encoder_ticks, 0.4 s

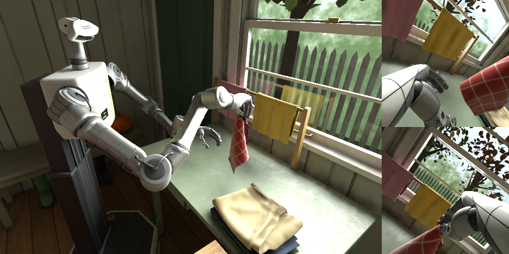R joints 52 35 -34 106 42 -59 23, 750 -55 1171, 37 29 -88, 68 56 47, 0, tips 18 48 134, 27 57 137, 7 48 133, -11 46 128. L joints 21 42 -55 105 -26 -35 149, 634 90 932, 41 -81 -43, -89 -45 0, 60, tips 12 -13 134, 25 -89 135, 7 -89 135, -11 -89 131. Torso joints 798. Base. Camera 522 -979 1598, -1 89 -46, 100 -1 -2
2644,2447,1666,3255,2529,1381,2312,0,18,48,134,27,57,137,7,48,133,-11,46,128,2292,2522,1417,3248,1758,1651,3740,60,12,-13,134,25,-89,135,7,-89,135,-11,-89,131,798,0,0,2048

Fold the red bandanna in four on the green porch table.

2644,2447,1666,3253,2529,1382,2312,0,23,85,111,18,30,123,5,41,129,-11,46,128,2293,2522,1416,3246,1759,1651,3740,60,13,-13,134,25,-89,135,7,-88,135,-12,-89,131,798,-73,93,1987
